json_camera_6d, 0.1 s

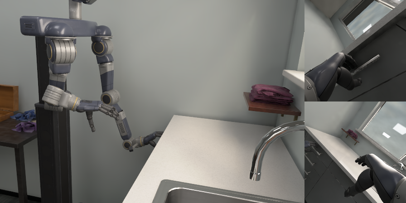R -202 90 1146, 45 84 32, 88 -48 3, 96, tips 15 -10 124, 21 103 125, 4 104 125, -13 104 122, -28 102 103. L 82 250 1572, 89 43 -13, -38 87 32, 41, tips 15 -19 124, 21 -75 125, 4 -75 125, -13 -76 122, -28 -77 110. Base. Camera 1442, 5 -97 -25
{"right": {"position": [-0.202, 0.090, 1.146], "rotation": [-0.178, -0.267, 0.947, 0.877, -0.480, 0.029], "gripper": 0.096, "thumb": [0.015, -0.010, 0.124], "index": [0.021, 0.103, 0.125], "middle": [0.004, 0.104, 0.125], "ring": [-0.013, 0.104, 0.122], "little": [-0.028, 0.102, 0.103]}, "left": {"position": [0.082, 0.250, 1.572], "rotation": [-0.251, 0.238, -0.938, -0.375, 0.870, 0.321], "gripper": 0.041, "thumb": [0.015, -0.019, 0.124], "index": [0.021, -0.075, 0.125], "middle": [0.004, -0.075, 0.125], "ring": [-0.013, -0.076, 0.122], "little": [-0.028, -0.077, 0.110]}, "base": [0.000, 0.000, 0.000]}

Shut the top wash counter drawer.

{"right": {"position": [-0.202, 0.090, 1.146], "rotation": [-0.178, -0.266, 0.947, 0.876, -0.481, 0.029], "gripper": 0.096, "thumb": [0.015, -0.010, 0.124], "index": [0.021, 0.103, 0.125], "middle": [0.004, 0.104, 0.125], "ring": [-0.013, 0.104, 0.122], "little": [-0.028, 0.103, 0.104]}, "left": {"position": [0.082, 0.249, 1.573], "rotation": [-0.255, 0.232, -0.939, -0.374, 0.872, 0.317], "gripper": 0.041, "thumb": [0.015, -0.019, 0.124], "index": [0.021, -0.074, 0.125], "middle": [0.004, -0.075, 0.125], "ring": [-0.013, -0.076, 0.122], "little": [-0.028, -0.078, 0.110]}, "base": [0.000, 0.000, 0.000]}
